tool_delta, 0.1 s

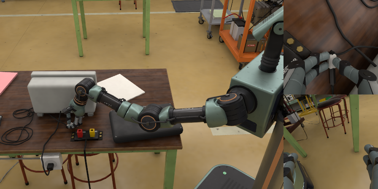R 497 1249 1447, -90 37 -23, -15 23 96, 126, tips 0 -75 146, 12 74 147, -12 74 147. L -341 913 1021, -41 91 2, -66 -32 69, 6, tips 0 12 144, 12 -10 146, -12 -11 146. Camera 1678, 0 59 81, 100 0 0

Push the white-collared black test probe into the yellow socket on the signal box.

R500500500500500500500 L475488490500500500494t500495499i500504499m500502499
